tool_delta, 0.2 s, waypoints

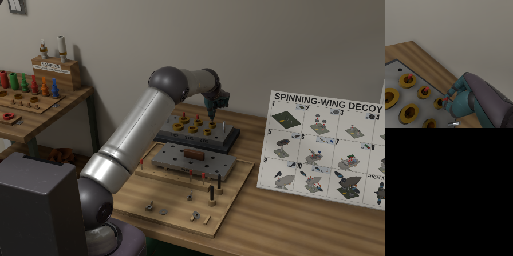R 63 855 1596, 3 99 10, 31 -11 94, 0, tips 16 35 124, 16 53 126, 7 45 63, -10 43 56, -22 42 51. Base. Camera 943, -1 49 87, 100 1 0

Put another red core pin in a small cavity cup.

R500500508500500500501t502513496i502487495m500500500r500500500l501499501 B500500500
